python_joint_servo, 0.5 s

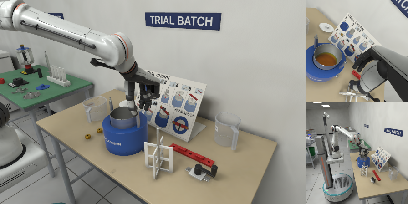R joints 54 11 99 20 66 -98, 484 -371 256, -2 -1 -100, 99 14 -2, 41, tips 21 30 177, 34 92 178, 9 92 178, -14 57 94, -31 56 85. Torso joints 458. Base. Camera -45 -884 641, 69 58 -44, 63 -78 -3
arm.servo_j([0.938, 0.194, 1.736, 0.346, 1.158, -1.703])
arm.gripper.move(0.041)
arm.move_thumb(0.021, 0.030, 0.177)
arm.move_index(0.034, 0.092, 0.178)
arm.move_middle(0.009, 0.092, 0.178)
arm.move_ring(-0.014, 0.057, 0.094)
arm.move_little(-0.031, 0.056, 0.085)
torso.move(0.458)
base.move(0.000, 0.000, 0.000)

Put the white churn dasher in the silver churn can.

arm.servo_j([1.082, 0.481, 1.371, 0.237, 1.492, -2.041])
arm.gripper.move(0.028)
arm.move_thumb(0.022, 0.045, 0.175)
arm.move_index(0.033, 0.090, 0.177)
arm.move_middle(0.009, 0.089, 0.177)
arm.move_ring(-0.014, 0.057, 0.093)
arm.move_little(-0.030, 0.056, 0.084)
